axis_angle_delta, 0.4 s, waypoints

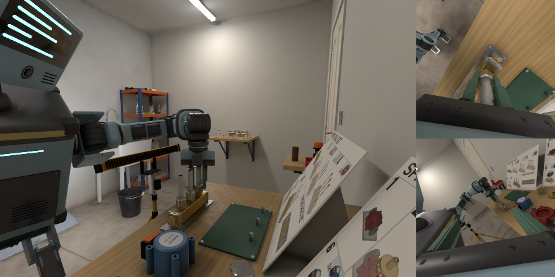R 425 -140 277, 0 100 -7, 92 -3 -39, 110. L 434 445 80, 1 0 -100, 79 62 1, 29. Camera 901 -47 324, -65 75 -13, 76 65 0

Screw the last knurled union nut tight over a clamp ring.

right position: 0.0 0.0 0.0
left position: 0.0 0.0 0.0; rotation: 0.00 0.00 -1.00 47.9; gripper: 2.0
